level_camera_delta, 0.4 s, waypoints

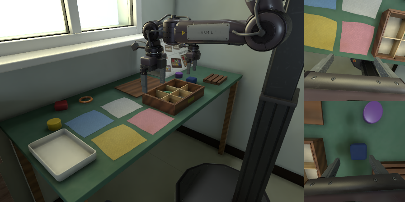R 250 393 1211, 0 100 -1, 57 1 82, 78. L 8 302 745, 0 100 0, 59 0 81, 110. Base. Camera 482, 0 45 89, 100 0 0

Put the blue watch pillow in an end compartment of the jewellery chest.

R510544514500505500500 L500500500 B500500500
